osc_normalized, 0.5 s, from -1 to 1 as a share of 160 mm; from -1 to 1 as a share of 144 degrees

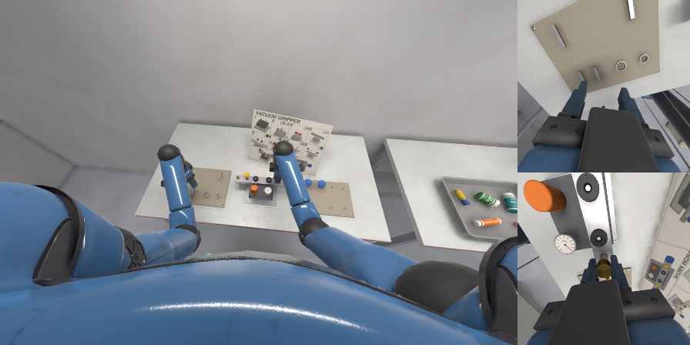R 526 -45 134, 0 0 -100, 100 0 0, 25. L 457 383 143, 0 0 -100, -50 -87 0, 59. Base. Head 6 59. Camera 97 7 894, 51 5 -86, 10 -99 0

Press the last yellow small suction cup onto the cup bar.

[0.003, 0.000, -0.047, 0.000, 0.000, 0.000, 1.00, 0.000, 0.000, 0.000, 0.000, 0.000, 0.000, -0.25, 0.000, 0.000, 0.000, 0.000, 0.000]
